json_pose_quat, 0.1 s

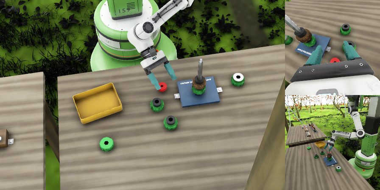R 757 68 89, 75 34 -57, 42 -91 1, 70. Base. Camera 1765 -123 1522, -56 5 -83, 18 98 -6
{"arm": {"position": [0.757, 0.068, 0.089], "rotation": [0.096, -0.866, -0.190, -0.452], "gripper": 0.070}, "base": [0.000, 0.000, 0.000]}

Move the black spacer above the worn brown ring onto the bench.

{"arm": {"position": [0.735, 0.118, 0.100], "rotation": [0.112, -0.859, -0.220, -0.448]}}
